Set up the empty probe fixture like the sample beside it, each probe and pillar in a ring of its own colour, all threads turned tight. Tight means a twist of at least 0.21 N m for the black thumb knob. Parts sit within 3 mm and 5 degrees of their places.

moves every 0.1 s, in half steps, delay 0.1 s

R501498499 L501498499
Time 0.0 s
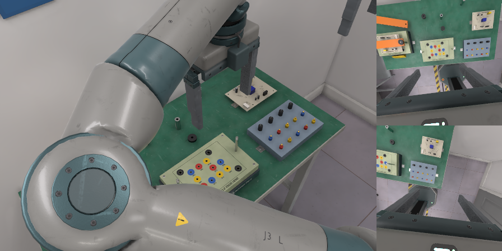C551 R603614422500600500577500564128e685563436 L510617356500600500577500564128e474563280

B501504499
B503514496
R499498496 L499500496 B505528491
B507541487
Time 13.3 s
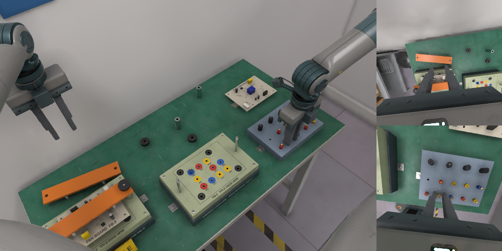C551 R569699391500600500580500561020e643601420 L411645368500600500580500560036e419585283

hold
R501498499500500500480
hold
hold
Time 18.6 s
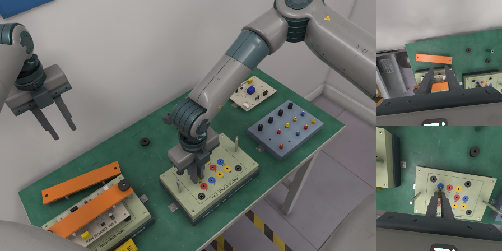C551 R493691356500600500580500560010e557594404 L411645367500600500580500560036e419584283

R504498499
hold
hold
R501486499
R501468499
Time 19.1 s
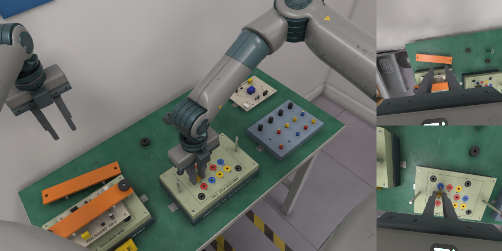C551 R494691356500600500580500561020e557594404 L411645367500600500580500560036e419584283

R522448509e527462508
R563432527
R606434544
R638450558
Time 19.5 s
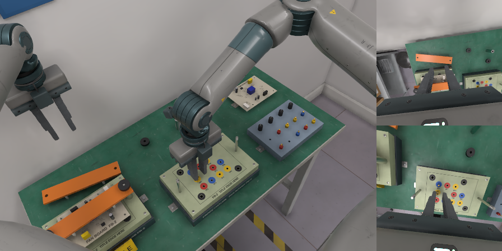C551 R496685357500600500580500561020e561589405 L410645367500600500580500560036e419584283

R654470565e649478559
R660488568e663486557
R661502567e666498548
R661514567e674512542
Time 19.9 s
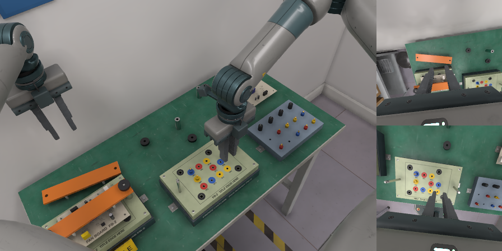C551 R519678367499600500580500560020e585583414 L411645368500600500580500560036e419584283

R661526567e676526532
R658538566e682536524
R643554559e659552514
R615572546e624560508
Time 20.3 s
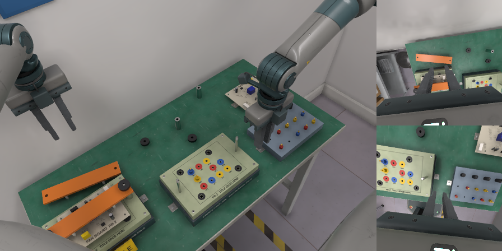C551 R545682378499600500580501561020e614586420 L411645367500600500580500560036e419585282

R579582530e576562506
R542582516e528558507
R517564506e501544507
R506538500
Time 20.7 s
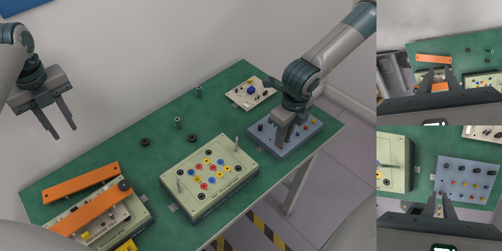C551 R561694385500600500580500561020e631596421 L411645368500600500580500560036e419585283

hold
hold
hold
hold
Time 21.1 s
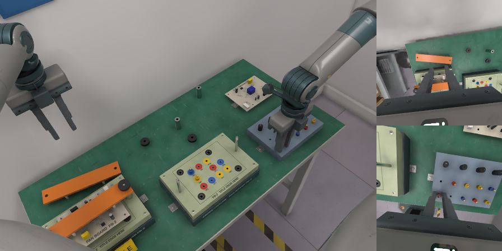C551 R561699385500600500580500561020e630599422 L411645368500600500580500560036e419584282

hold
hold
R499498499
R497500497
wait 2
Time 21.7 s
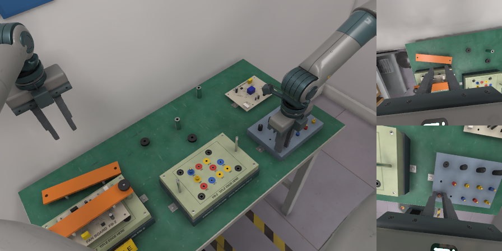C551 R561699385500600500580500560020e630599422 L411645368500600500580500560036e419584283

hold
R501498499
hold
R501498499500500500480
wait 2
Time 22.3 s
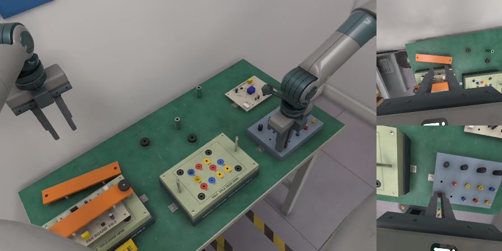C551 R561699385500600500580500561011e630599422 L411645368500600500580500560036e419584283

hold
R501494499
R501470499
R496440496
R470410482
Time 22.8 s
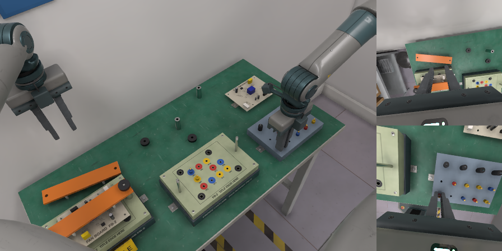C551 R561697385500600500580500561010e630598422 L411645368500600500580500560036e419584283

R437394463e435422491
R402402440e379426489
R376422427e348434485
R361446416e327454477
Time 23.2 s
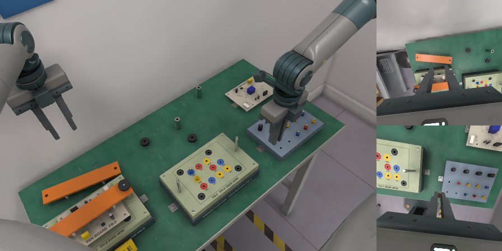C551 R550681379500600500580500560010e622587420 L411645368500600500580500560036e419585283

R354462414e324466468
R352476413e323484458
R352484413e330496450
R354498411e336506442
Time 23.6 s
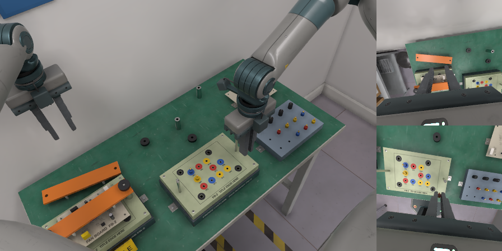C551 R526675366501600500580499560010e592580415 L411645368500600500580500560036e419585283

R357512414e346518438
R377530428e369532443
R406546445e400542456
R443550468
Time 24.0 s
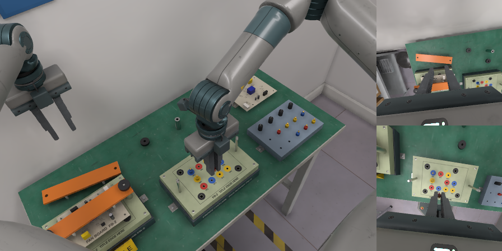C551 R503678352501600500580499560010e566581405 L410645367500600500580500560036e419584282

R475546485
R494530497
hold
hold
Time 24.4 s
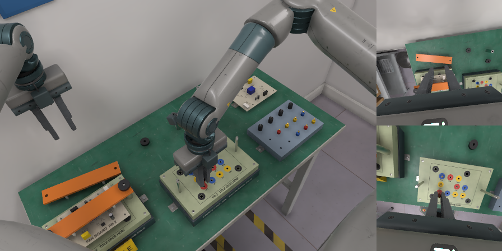C551 R498685350500600500580500560010e558587402 L411645368500600500580500560036e419584283

hold
R503500500
hold
hold
hold
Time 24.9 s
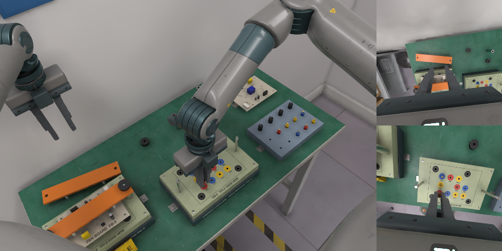C551 R498685350500600500580500560010e558588402 L411645367500600500580500560036e419584282

R506498500
hold
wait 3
R501500499
R501504499
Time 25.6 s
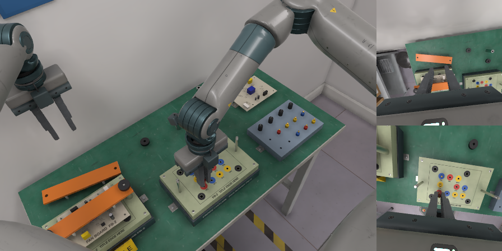C551 R498685350500600500580500560010e558588402 L411645368500600500580500560036e419584283

R501510499
R503516500
R503524500
R504528499
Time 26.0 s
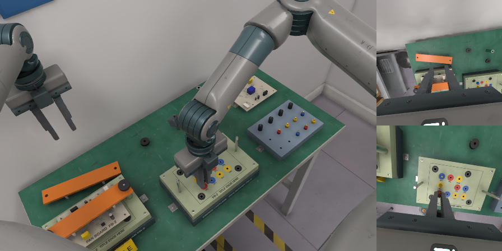C551 R498687350500600500580500561010e557589402 L411645367500600500580500560036e419584283

R504526499
R503516500
R503508500
hold
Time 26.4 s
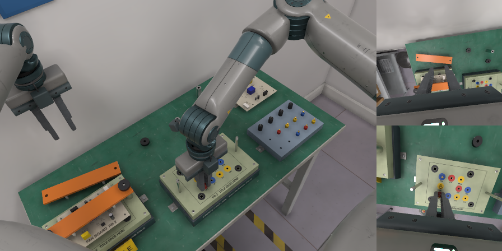C551 R498691350500600500580500561010e557592403 L411645368500600500580500560036e419584283

hold
R503500500500500500510
hold
R503498500
hold
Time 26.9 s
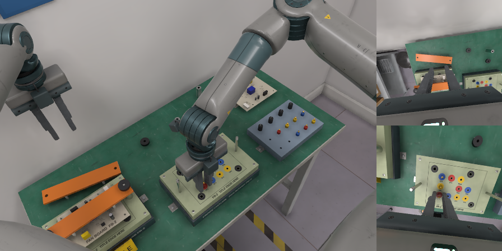C551 R498691350500600500580500561020e557592403 L411645367500600500580500560036e419584283

R504494499
R504478499
R507456502
R528422518e542448513
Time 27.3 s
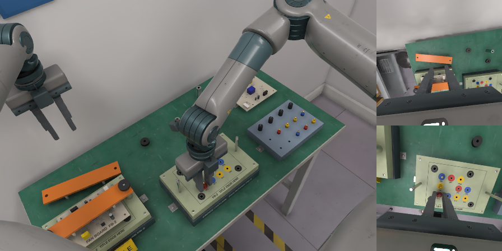C551 R498691350500600500580500561020e557592403 L411645368500600500580500560036e419584283

R553400541e578432529
R589404568e620434548
R615422587e649452559
R633450601500500500500e664476561
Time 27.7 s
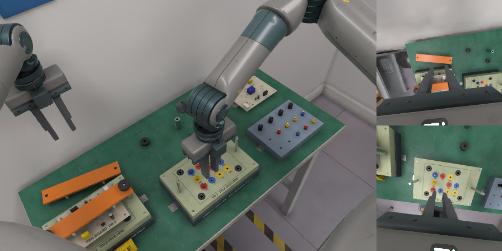C551 R505677355500600500580500560020e567582406 L410645367500600500580500560036e419584283

R638470607e674494557
R640490608e678510549
R641504607e678522538
R641520607e680534528
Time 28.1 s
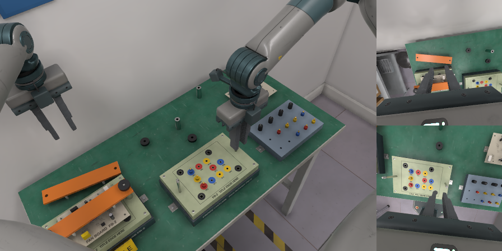C551 R526671372499600500580501560020e596579416 L411645368500600500580500560036e419584282

R640536605e676546518
R633558601e664558510
R622578592e641568503
R595598571e603574503
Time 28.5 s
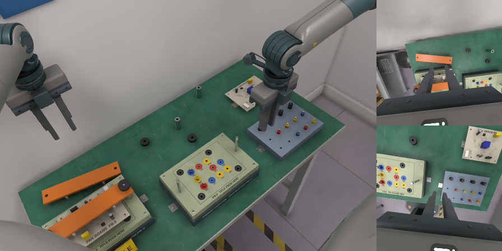C551 R549676390499600500580501561020e626585420 L411645368500600500580500560036e419585282

R566606548e561572504
R536600527e522562507
R516584512e495548507
R506554503
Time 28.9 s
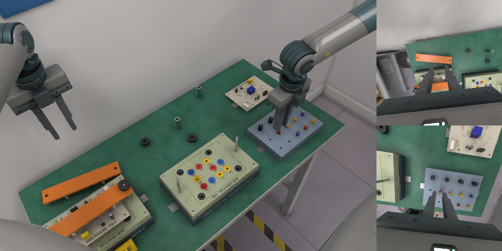C551 R562692400500600499580501561020e640597420 L411645368500600500580500560036e419584282

hold
hold
hold
R500500497
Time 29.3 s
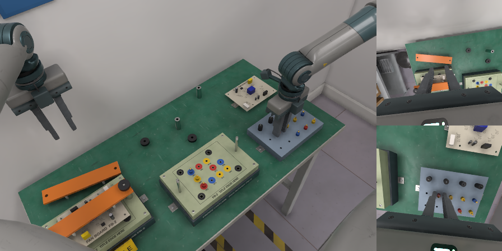C551 R562699400500600500580500560020e639600421 L411645368500600500580500560036e419585283

hold
hold
R497498497
hold
hold
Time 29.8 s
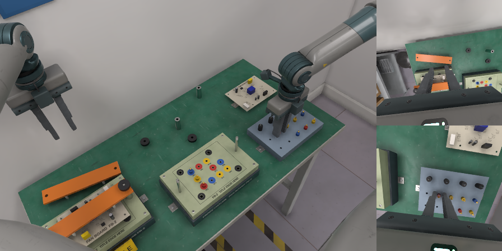C551 R562699400500600500580500560020e639600421 L411645368500600500580500560036e419585283

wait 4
R500498497
R499498496
hold
hold
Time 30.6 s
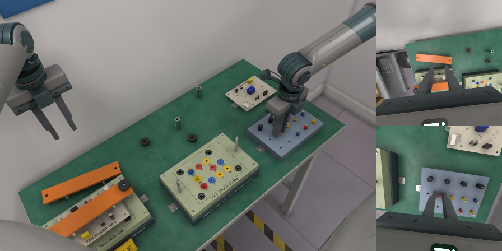C551 R562699400500600500580500560020e638600421 L411645368500600500580500560036e419585283

hold
hold
R503498500
R504498502
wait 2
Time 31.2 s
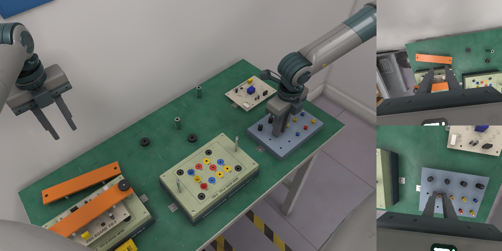C551 R562699400500600500580500560020e638600421 L411645368500600500580500560036e419585283

hold
hold
R501498499500500500480
hold
hold
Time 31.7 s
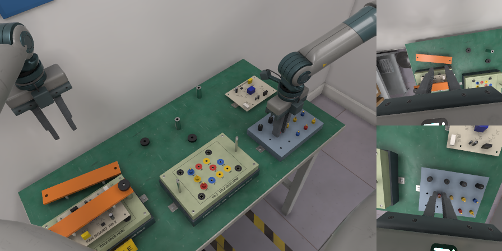C551 R562699400500600500580500560011e638600421 L411645368500600500580500560036e419585283

hold
R501484499
R501456499
R493416493
R478378485e489434491
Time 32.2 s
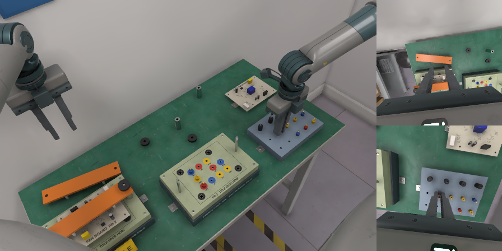C551 R562697400500600500580500560010e639599420 L411645368500600500580500560036e419585283

R450362472e457414491
R418368455
R389392441
R369418430e347438493
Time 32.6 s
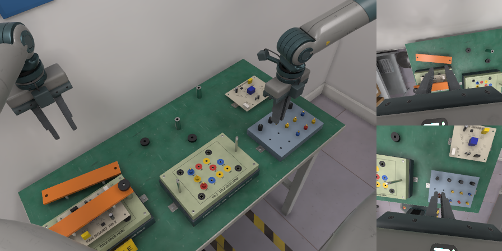C551 R555677397499600500580500560010e634587419 L411644368500600500580500560036e419585283

R356444423e331452487
R351464420e323466478
R348486417e324480471
R346504418
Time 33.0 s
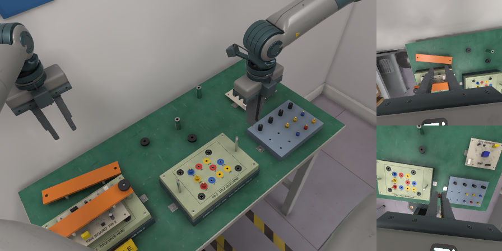C551 R533666385501600500580499560010e608577417 L411645368500600500580500560036e419585283

R349526421
R353546423
R375568435e359550458
R409584451e391556467
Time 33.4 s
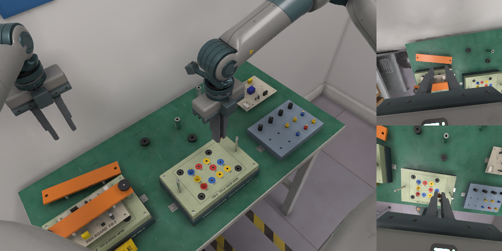C551 R507669373501600500580499560010e579578411 L411645367500600500580500560036e419584282

R447584472
R477570486
R493548498
hold
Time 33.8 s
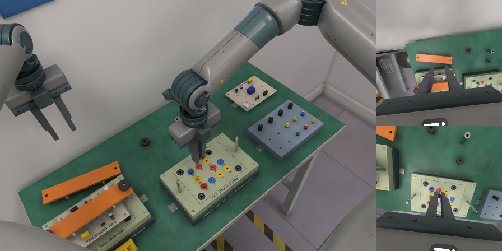C551 R495682366501600500580500560010e565586406 L410645367500600500580500560036e419584282

hold
hold
hold
hold
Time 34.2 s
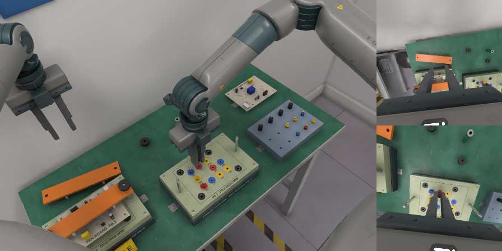C551 R495685366500600500580500560010e564589407 L411645368500600500580500560036e419584282

hold
hold
R504498499
R506498500
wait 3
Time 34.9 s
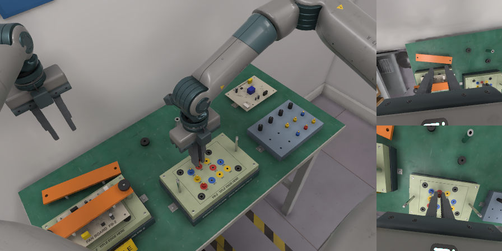C551 R495685366500600500580500560010e564589407 L411645367500600500580500560036e419584282

hold
R503500500
R503504500
R503510500
R501516499
R501522499
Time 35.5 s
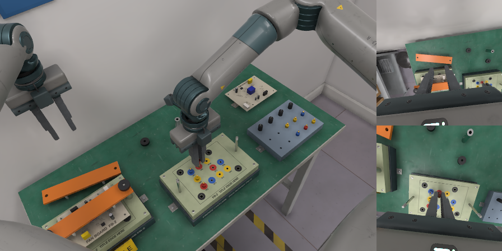C551 R495686366500600500580500560010e564589407 L411645367500600500580500560036e419584282

R504528499
R504526499
R503520500
hold
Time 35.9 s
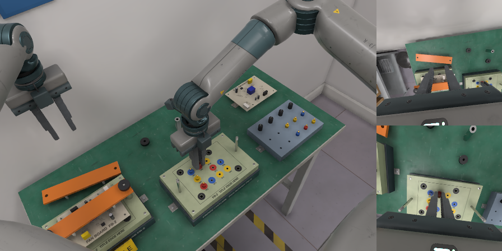C551 R495690366500600500580500560010e563592407 L411645367500600500580500560036e419584282

hold
hold
R503500500500500500510
hold
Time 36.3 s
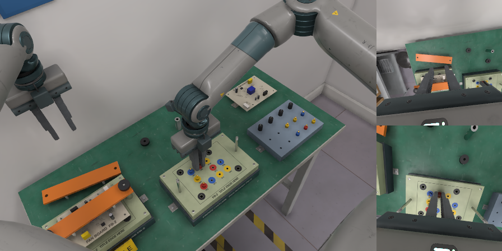C551 R495691366500600500580500560010e563593407 L411645367500600500580500560036e419584282

R504498499
hold
R503486497
R501468499
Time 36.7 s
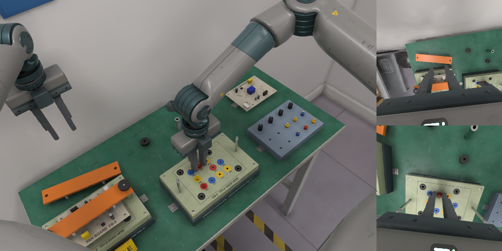C551 R495691366500600500580500560020e563593407 L411645368500600500580500560036e419584282

R514438503
R536406513e546440509
R570396526e578430520
R605406537e610436532
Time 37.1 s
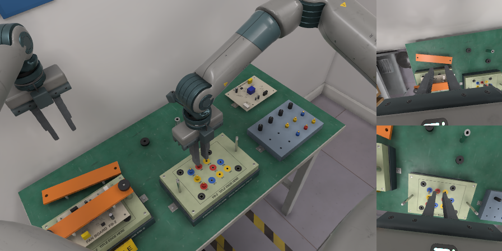C551 R498681367500600500580500560020e566588408 L410645368500600500580500560036e419584282

R632434547e635456541
R646460553e651476544
R653480558e660492541
R656496558e663506536
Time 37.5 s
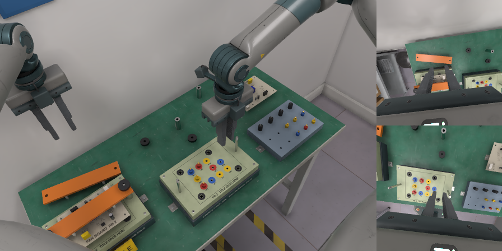C551 R518670375499600500580501560020e587578413 L411645368500600500580500560036e419584283

R657510557e667518529
R656520555e668528520
R655530556e669538510
R650540555e670546502
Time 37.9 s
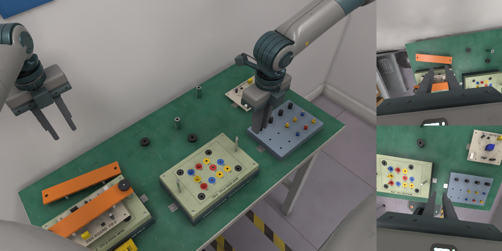C551 R543672385499600500580501561020e615580418 L411645368500600500580500560036e419585282

R646554553e665558493
R641568550e654564484
R621580544
R595590533
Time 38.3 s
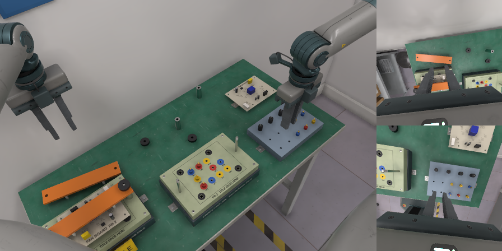C551 R567681394499600500580501560020e643588418 L411645368500600500580500560036e419584282

R560592518
R531586510
R511564503
R504538499
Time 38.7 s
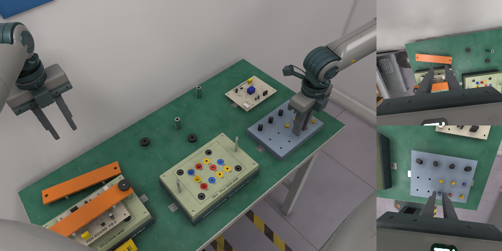C551 R577696397500600499580501560020e655599416 L411645368500600500580500560036e419584283

hold
hold
hold
hold
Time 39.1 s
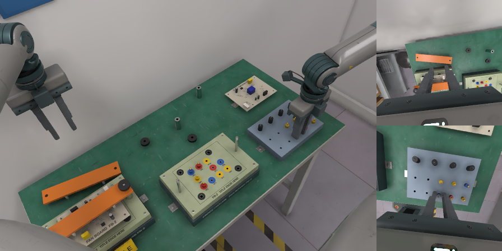C551 R577699397500600500580500561020e655602416 L411645368500600500580500560036e419584283

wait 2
R499498499
R497498497
hold
R499498499
hold
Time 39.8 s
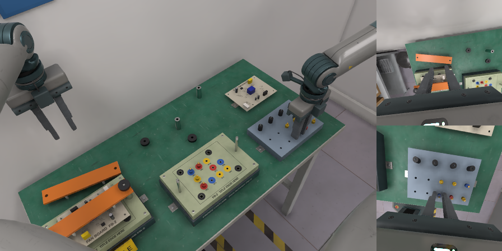C551 R577699397500600500580500560020e654602416 L411645368500600500580500560036e419584283

hold
R501498499500500500480
hold
hold
hold
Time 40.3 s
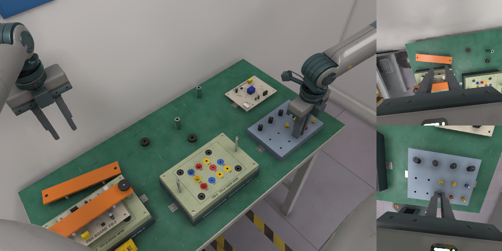C551 R577699397500600500580500561011e654602416 L411645368500600500580500560036e419584283

R500482497e497484500
R500454497
R484424488
R455400471
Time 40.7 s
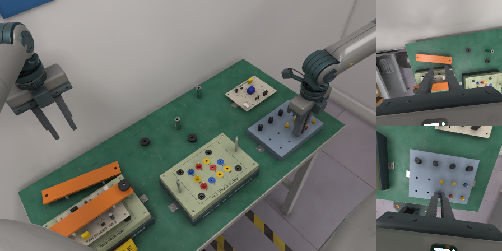C551 R576695397500600500580500560010e654600416 L411645368500600500580500560036e419584283

R417398448e403428516
R388410431e359424521
R370430421e329432518
R361448413e317444510
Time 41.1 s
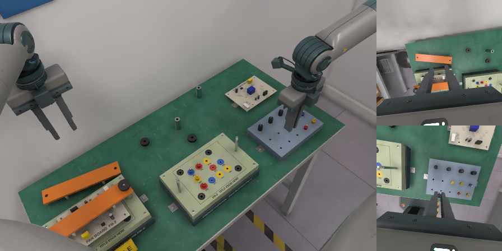C551 R563680389500600500580500560010e642589418 L411645368500600500580500560036e419585283

R358460410e312456499
R355470410e311466486
R354478409e314476475
R354488409e318488464
